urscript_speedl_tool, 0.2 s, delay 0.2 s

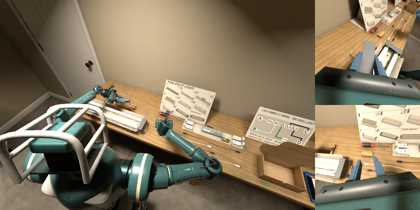R 58 836 574, 7 68 73, 100 -2 -8, 34. L -271 860 787, 79 61 7, 10 -1 -100, 33. Base. Camera 1050, 1 76 65, 100 -1 0

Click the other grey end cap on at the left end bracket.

speedl(in_tool([0.000, 0.000, 0.000, 0.00, 0.00, 0.00]), a=5) # right
rq_move(176) # right
speedl(in_tool([-0.137, -0.084, -0.139, 0.53, 0.00, -0.46]), a=5) # left
rq_move(255) # left
set_base([0.000, 0.000, 0.00])
